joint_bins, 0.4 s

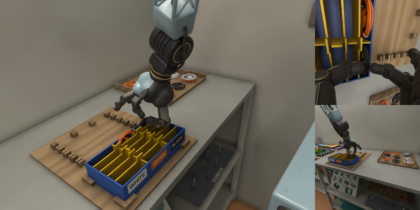R joints -39 30 -36 137 110 17 -103, 602 70 945, 39 5 -92, 91 11 39, 9, tips 0 -18 159, 30 94 176, 0 14 160, -30 94 176. Torso joints 550. Base. Camera 136 476 1339, 62 -62 -49, -73 -68 -5

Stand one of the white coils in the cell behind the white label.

130 122 131 128 119 123 137 18 128 128 127 128 143 119 128 128 128 128 143 120 128 128 128 128
